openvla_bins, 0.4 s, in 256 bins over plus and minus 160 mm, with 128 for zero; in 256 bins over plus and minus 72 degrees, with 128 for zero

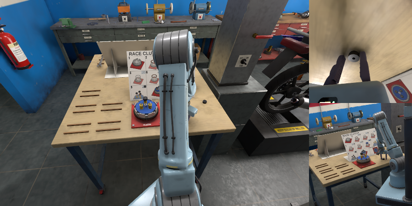R 150 71 814, 1 74 68, -77 -43 48, 38. Head -40 42. Camera 611, 0 -74 -67

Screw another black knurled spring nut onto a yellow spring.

128 128 128 128 128 128 55 128 128
